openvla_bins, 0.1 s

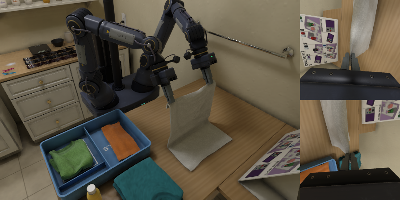R 83 0 769, 34 93 14, 49 -5 -87, 4. L 272 -84 881, 34 93 14, -49 4 87, 5. Base. Camera 733, 0 -79 -61

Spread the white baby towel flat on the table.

124 131 138 131 127 130 2 124 131 137 132 126 130 17 128 128 128
